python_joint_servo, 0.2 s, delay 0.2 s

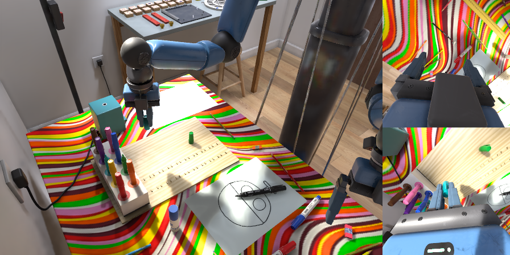R joints 12 15 96 0 -111 -55, 508 -303 163, 0 0 -100, -69 72 0, 15. L joints 7 6 119 -3 -105 7, 507 281 233, 34 9 -94, 26 -97 0, 94. Torso joints 736. Base. Camera 905 205 711, -57 -47 -67, -64 77 0
right.servo_j([0.202, 0.256, 1.677, 0.001, -1.935, -0.968])
right.gripper.move(0.015)
left.servo_j([0.129, 0.099, 2.078, -0.047, -1.824, 0.115])
left.gripper.move(0.094)
torso.move(0.736)
base.move(0.000, 0.000, 0.000)

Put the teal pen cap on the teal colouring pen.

right.servo_j([0.213, 0.519, 1.407, -0.002, -1.930, -0.758])
right.gripper.move(0.006)
